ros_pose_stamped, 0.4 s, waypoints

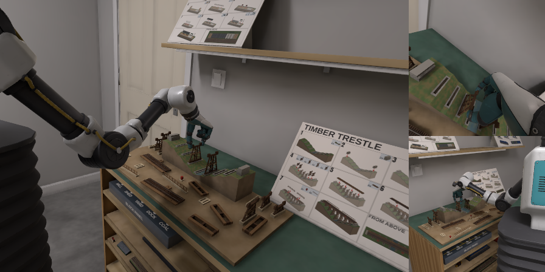R 581 -391 123, 0 0 -100, 91 -42 0, 33, tips 15 13 124, 16 78 126, 6 45 63, -10 43 56, -22 41 51. Base. Camera -255 -702 462, 90 30 -32, 35 -93 9
pose: {position: {x: 0.5810, y: -0.3915, z: 0.1234}, orientation: {x: 0.844, y: 0.537, z: 0.000, w: 0.001}}
gripper: {position: 0.0330}
thumb: {thumb_x: 0.0150, thumb_y: 0.0134, thumb_z: 0.1243}
index: {index_x: 0.0156, index_y: 0.0780, index_z: 0.1256}
middle: {middle_x: 0.0063, middle_y: 0.0448, middle_z: 0.0631}
ring: {ring_x: -0.0102, ring_y: 0.0432, ring_z: 0.0556}
little: {little_x: -0.0218, little_y: 0.0414, little_z: 0.0510}
base: {forward: 0.0000, left: 0.0000, turn_left: 0.000}

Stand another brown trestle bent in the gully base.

pose: {position: {x: 0.5806, y: -0.3909, z: 0.1186}, orientation: {x: 0.844, y: 0.537, z: 0.000, w: 0.001}}
gripper: {position: 0.0176}
thumb: {thumb_x: 0.0160, thumb_y: 0.0292, thumb_z: 0.1223}
index: {index_x: 0.0170, index_y: 0.0624, index_z: 0.1234}
ring: {ring_x: -0.0105, ring_y: 0.0427, ring_z: 0.0558}
little: {little_x: -0.0213, little_y: 0.0413, little_z: 0.0510}
base: {forward: 0.0000, left: -0.0001, turn_left: 0.000}
